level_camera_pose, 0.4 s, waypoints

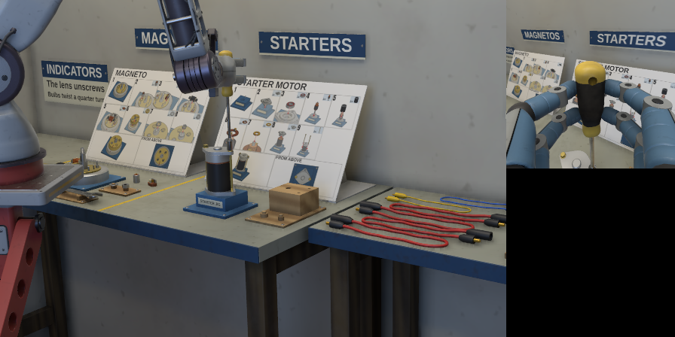R -71 240 1906, 19 12 97, 98 -1 -19, 25, tips 18 -20 146, 18 21 146, -18 20 146, -18 -19 146. Base. Camera 573, -1 24 97, 100 4 0
R482560727519512597598499481025t500500500i500500500m500500500r500500500 B500500500

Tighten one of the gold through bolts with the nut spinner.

R482560727546513588589499454011t500533483i500455472m500457475r500543473
